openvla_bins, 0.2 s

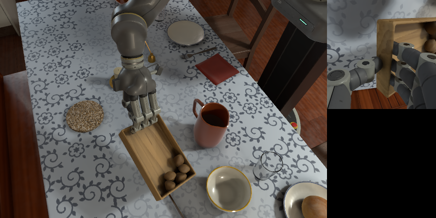R -76 36 746, 3 87 49, 64 36 -68, 1, tips 0 -10 174, 30 14 179, 0 14 179, -30 15 179. Camera 800, 2 -56 -83

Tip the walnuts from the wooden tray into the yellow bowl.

139 133 113 105 114 120 0 128 128 128 128 128 128 128 128 128 128 128 128
